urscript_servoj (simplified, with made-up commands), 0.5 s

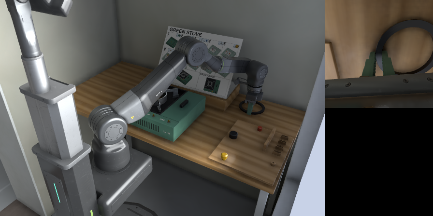R joints 26 68 38 0 75 -122, 671 -373 14, 0 0 -100, 99 10 0, 12. Torso joints 374. Base. Camera -581 -654 829, 71 45 -55, 53 -85 -1
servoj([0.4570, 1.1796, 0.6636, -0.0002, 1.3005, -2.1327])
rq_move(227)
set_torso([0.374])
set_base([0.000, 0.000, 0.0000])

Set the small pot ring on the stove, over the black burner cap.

servoj([0.5027, 0.9335, 0.9665, -0.0008, 1.2416, -2.1697])
rq_move(255)
